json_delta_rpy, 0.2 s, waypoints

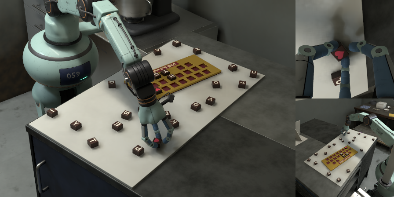R 743 6 954, 23 19 -95, 91 -39 14, 26, tips 0 -23 146, 15 9 144, -19 13 146. Base. Camera 1744 -713 1962, -69 46 -56, 54 84 3

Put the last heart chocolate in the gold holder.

{"arm": {"position": {"x": 0.0, "y": 0.0, "z": 7.0}, "grip": 0.07, "thumb": {"thumb_x": 0.0, "thumb_y": 3.8, "thumb_z": -1.2}, "index": {"index_x": -1.9, "index_y": -0.5, "index_z": -0.5}, "middle": {"middle_x": 5.2, "middle_y": -5.1, "middle_z": -2.5}}, "base": {"forward": 0.0, "left": -0.1, "turn_left": 0.0}}
